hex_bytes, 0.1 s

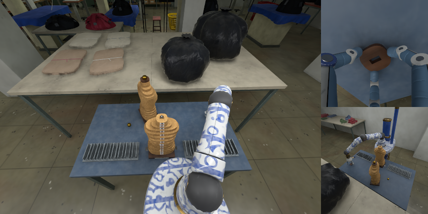R 417 791 600, 0 100 0, -51 0 86, 51, tips 0 -33 146, 29 17 146, -29 17 146. Base. Head -7 49. Camera 808, 0 75 66, 100 0 0

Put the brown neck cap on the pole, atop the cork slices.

82980476E800800800BE2800800800800800800800800800800800800800800
